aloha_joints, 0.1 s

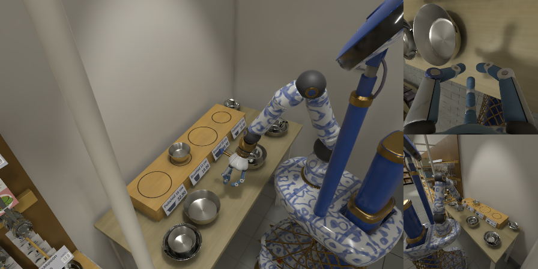R joints -66 17 -23 137 -103 -24 -113, 289 331 106, 4 45 -89, -5 -89 -45, 25, tips 0 -20 146, 18 10 147, -18 10 146. Torso joints 528. Camera -367 872 1107, 65 -41 -65, -57 -82 -5
[-1.155, 0.303, -0.402, 2.384, -1.794, -0.417, -1.964, 0.17, 0.000, -0.020, 0.146, 0.018, 0.010, 0.147, -0.018, 0.010, 0.146, 0.528]

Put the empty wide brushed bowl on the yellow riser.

[-1.207, 0.332, -0.391, 2.308, -1.877, -0.416, -1.825, 0.17, 0.000, -0.020, 0.146, 0.018, 0.011, 0.147, -0.017, 0.010, 0.146, 0.528]
